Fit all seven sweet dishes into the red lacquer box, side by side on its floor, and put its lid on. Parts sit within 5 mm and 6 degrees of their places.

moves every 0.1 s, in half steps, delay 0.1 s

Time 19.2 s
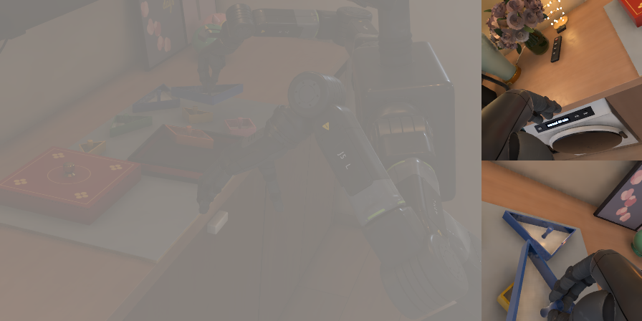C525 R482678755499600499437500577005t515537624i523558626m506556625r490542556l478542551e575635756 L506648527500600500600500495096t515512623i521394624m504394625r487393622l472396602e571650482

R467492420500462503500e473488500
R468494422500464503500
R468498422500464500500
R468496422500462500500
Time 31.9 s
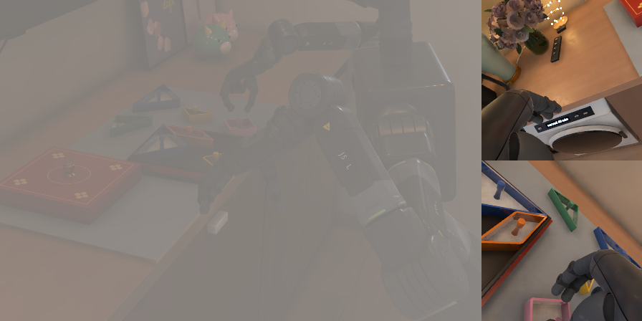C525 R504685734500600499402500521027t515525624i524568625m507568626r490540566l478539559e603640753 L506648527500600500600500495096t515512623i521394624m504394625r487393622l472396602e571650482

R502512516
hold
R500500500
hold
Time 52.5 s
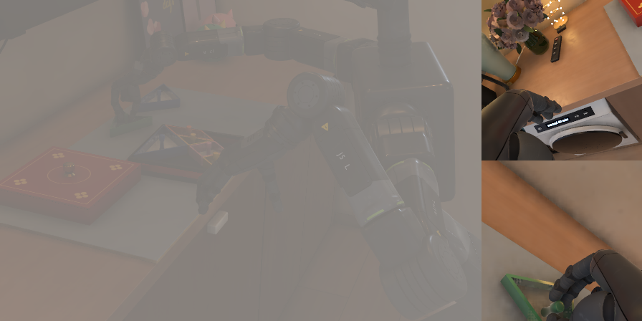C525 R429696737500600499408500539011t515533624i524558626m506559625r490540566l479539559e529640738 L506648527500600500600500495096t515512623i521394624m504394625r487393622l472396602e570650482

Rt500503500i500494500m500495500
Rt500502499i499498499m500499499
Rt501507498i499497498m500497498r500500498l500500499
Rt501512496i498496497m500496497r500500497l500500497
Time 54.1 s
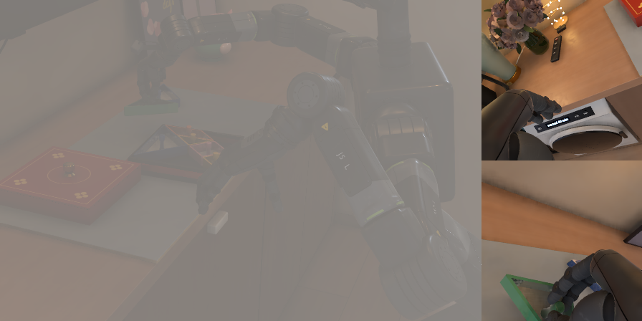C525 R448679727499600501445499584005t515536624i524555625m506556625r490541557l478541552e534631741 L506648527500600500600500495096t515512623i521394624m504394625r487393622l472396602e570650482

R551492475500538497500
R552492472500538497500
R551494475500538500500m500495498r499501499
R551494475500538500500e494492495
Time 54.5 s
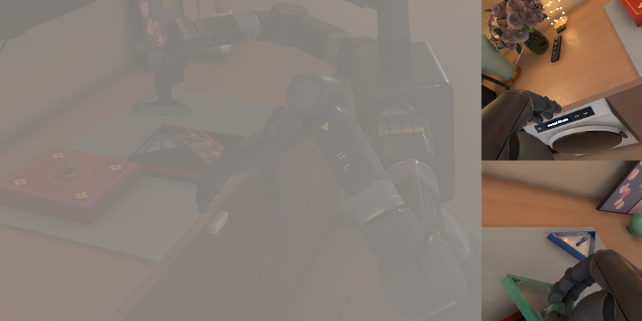C525 R458677721499600502470498596005t515536624i524555625m506556625r490542556l478542551e532631740 L506648527500600500600500495096t515512623i521394624m504394625r487393622l472396602e570650482

R551496475500538500500e492484493
R552496472502538499500e491478491
R552498472500538497500e490478490
R550498474499538498500e493468490
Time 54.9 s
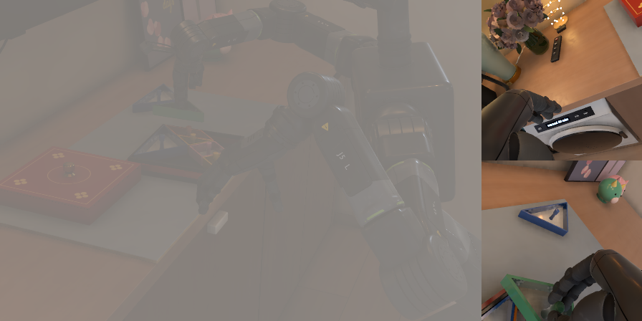C525 R468677717499600503494497600005t515536624i524555625m506556625r490543556l478542551e531628739 L506648527500600500600500495096t515512623i521394624m504394625r487393622l472396602e570650482

R551500475499538498500e493458488
R551500475500538500500e495454486
R551498475500538500500e494456485
R553500474499538498500e493464488
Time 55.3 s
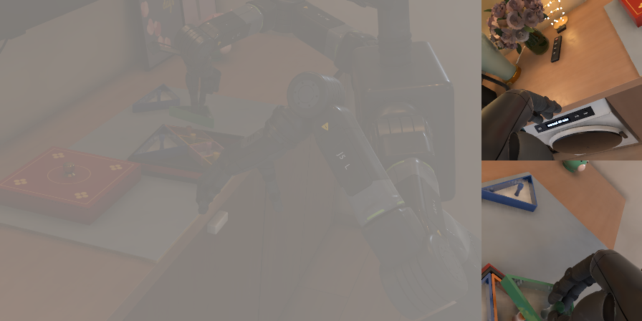C525 R478677711499600503521497598005t515536624i524555625m506556625r490543556l478542551e530620737 L506648527500600500600500495096t515512623i521394624m504394625r487393622l472396602e571650482

R551502475500538497500e493478490
R551502475502538499500e496480491 Le500498500
R550506476500536500500e499480491
R544512478500534500500e497478490
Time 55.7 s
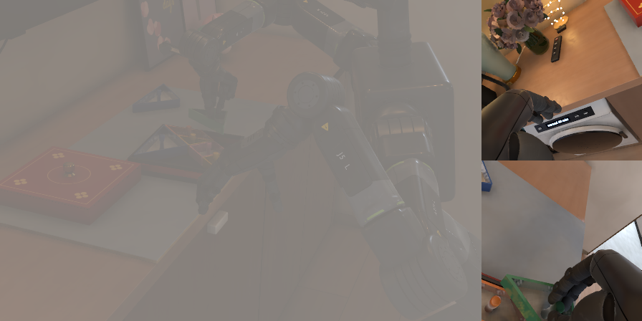C525 R489678706500600504547497588005t515536624i524555625m506556625r490543556l478542551e530614735 L506648527500600500600500495096t515512623i521394624m504394625r487393622l472396602e571650482

R533516484500528500500e497486492
R520522490499518498500e496502498
R512520496497510500500e497506500
hold
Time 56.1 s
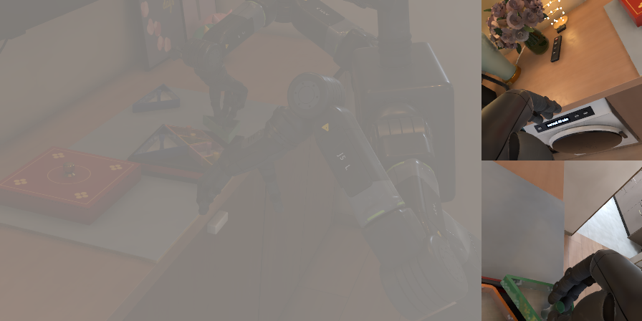C525 R494682703500600504562497579005t515536624i524555625m506556625r490543556l478542551e529612733 L506648527500600500600500495096t515512623i521394624m504394625r487393622l472396602e570650482

hold
Rt500510497
hold
R500500500500500497500
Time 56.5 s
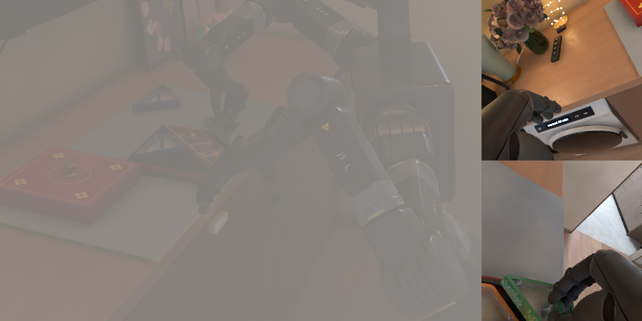C525 R495683703500600504562497578005t515536624i524555625m506556625r490543556l478542551e529612733 L506648527500600500600500495096t515512623i521394624m504394625r487393622l472396602e571650482

R498502501502498496500
R500508503502496496500
R501512502
R503516500
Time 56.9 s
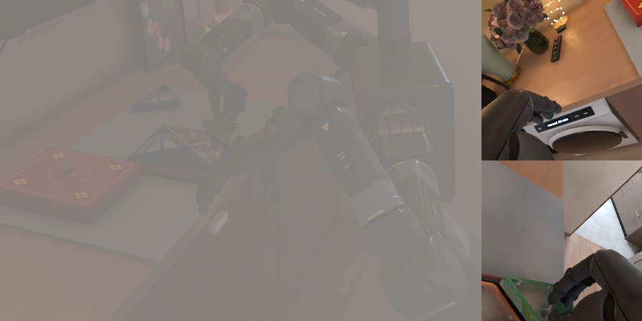C525 R494685703503600505561495579005t515536624i524555625m506556625r490543556l478542551e527613732 L506648527500600500600500495096t515512623i521394624m504394625r487393622l472396602e571650482

R501520502
R501524502
R501524502
R501520502
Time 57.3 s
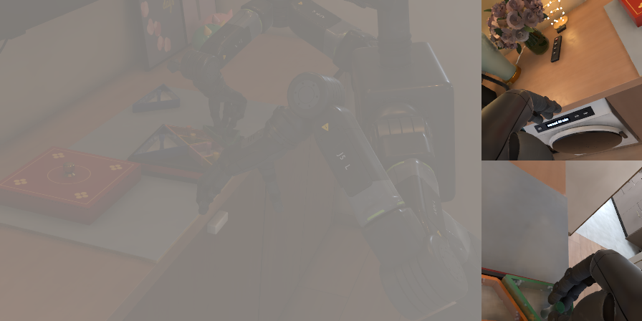C525 R494689703503600505561495579005t515536624i524555625m506556625r490543556l478542551e527615732 L506648527500600500600500495096t515512623i521394624m504394625r487393622l472396602e571650482

R500514500
R503510500t500505499i499497499m500497499
R503506500t501500500i500500501m500499500
R503504500t500499500i500501500m500501500
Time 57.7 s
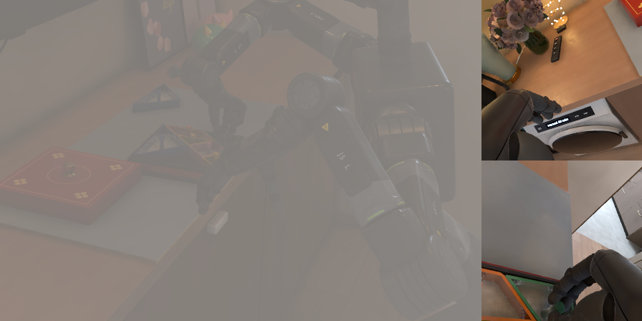C525 R494692703502600505561495579006t515535624i524556626m506556625r490543556l478542551e526617732 L506648527500600500600500495096t515512623i521394624m504394625r487393622l472396602e571650482

Rt500499500i500502500m500502500
Rt500498500i500502499m500503500
Rt500497500i500503500m500503500
R501486502t500491500i501512500m500509500r500500503l501498502
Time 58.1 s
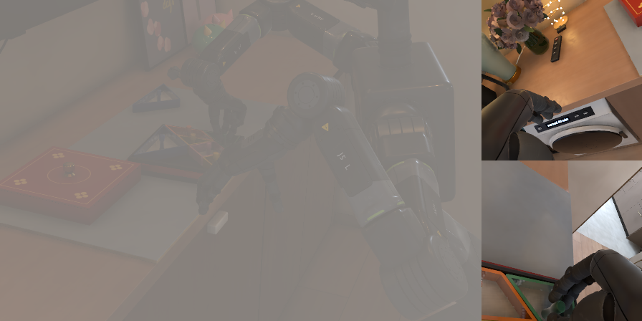C525 R494693703502600505561495579010t515533624i524558625m506559625r490543556l478542551e525617732 L506648527500600500600500495096t515512623i521394624m504394625r487393622l472396602e571650482

R501462502t500493500i500510500m500509500r500499503l500499502
R490452520500494500500t500496500r500498507l500499504
R468464555497482500500r500499504l500499503
R452482584497474500500l501498504
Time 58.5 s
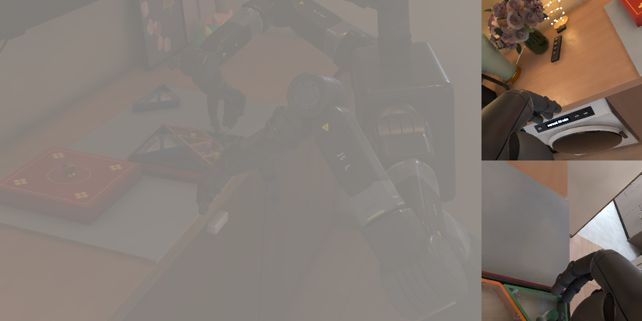C525 R493686706502600505558495581027t515526624i524568625m506568625r490541561l478541554e527615733 L506648527500600500600500495096t515512623i521394624m504394625r487393622l472396602e571650482

R445492597500470500500r500500502l501498503e528498522
R443496598500468500500l501499504e526496518
R443496601500466500500r500500502l501500502
R443496601498466501500r500500502
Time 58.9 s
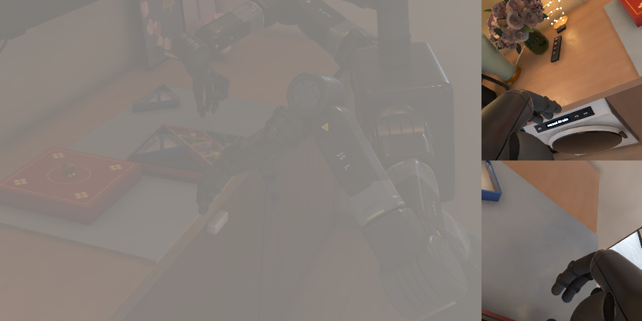C525 R481685726503600503539496592027t515526624i524568625m506568625r490541563l479539558e533615738 L506648527500600500600500495096t515512623i521394624m504394625r487393622l472396602e570650482

R443498601498466501500r500500502l500500501
R443500601500466503500
R443500598501466502500e511522515
R443500598500468503500e505532511 Le498500501
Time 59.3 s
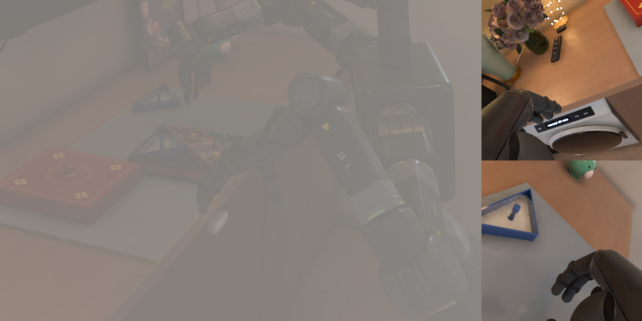C525 R469684747502600502516498599027t515526624i524568625m506568625r490541565l478539560e537617741 L506648527500600500600500495096t515512623i521394624m504394625r487393622l472396602e570650482

R441500600500468503500e503532508
R441500602500466503500
R443504598498466501500
R445502594500468503500
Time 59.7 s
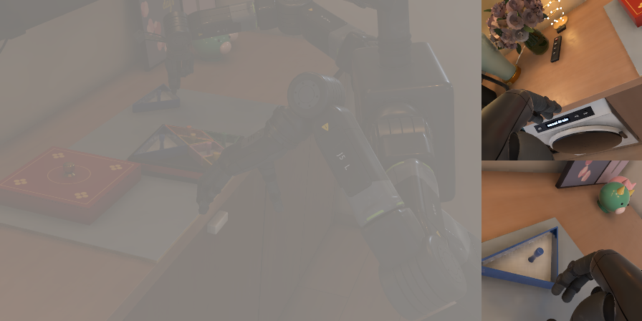C525 R456685767502600501492500600027t515526624i524568625m506568625r490541566l478539560e537622742 L506648527500600500600500495096t515512623i521394624m504394625r487393622l472396602e570651482

R448504588500470503500
R457508571500476503500
R471512548502484503500
R484510526502490503500
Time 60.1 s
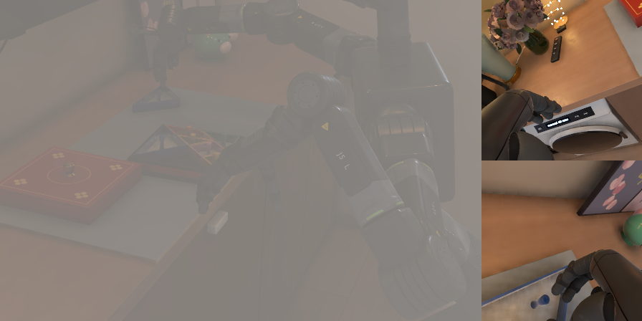C525 R446687785501600500472501596027t515526624i524568625m506568625r490541566l478539560e528629736 L506648527500600500600500495096t515512623i521394624m504394625r487393622l472396602e570651482

R494504509
hold
hold
hold
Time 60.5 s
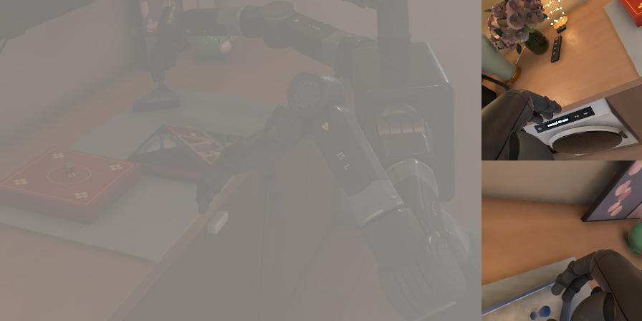C525 R445688786501600500470500595027t515526624i524568625m506568625r490541566l478539560e527630736 L506648527500600500600500495096t515512623i521394624m504394625r487393622l472396602e570651482

R500508500i500499500m500499500
R500520500t501505499i499497499m500497499r500500499l501501499
R500526500t500501500i500498500m500498500r500500501l501500500
R500528500t500502500i500499500r500499500
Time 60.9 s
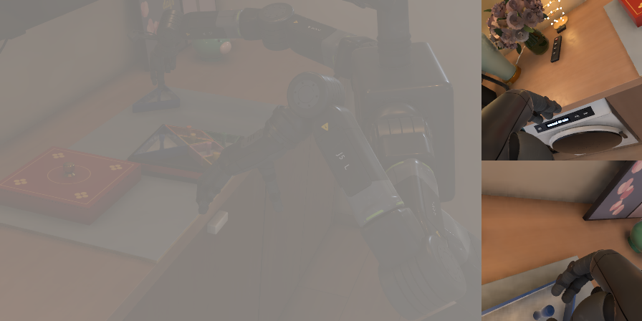C525 R445691786500600500470500595023t515528624i523566625m506566625r490541565l479539559e526631735 L506648527500600500600500495096t515512623i521394624m504394625r487393622l472396602e570651482

R502522499t500506499i500497500m500497499r500500499l500500499
R502514499t500499500i499500500m501500500r500499500l500501500
R502506499t500504499i500497499m500497499r500500499l500500499
Rt500497501i500501500m500501501r500500501l500500501
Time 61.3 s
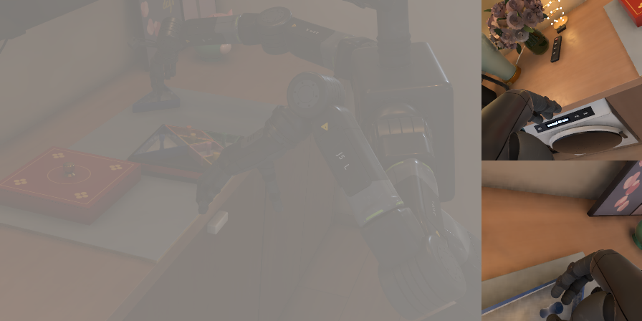C525 R445696786500600500470500595019t515531623i523565625m506565625r490540565l479539559e526634735 L506648527500600500600500495096t515512623i521394624m504394625r487393622l472396602e570651482

hold
Rt500499501i500500501m500499501
Rt500504500i500497500m500495500
Ri500496500
Rt500504500i500495500m500495500
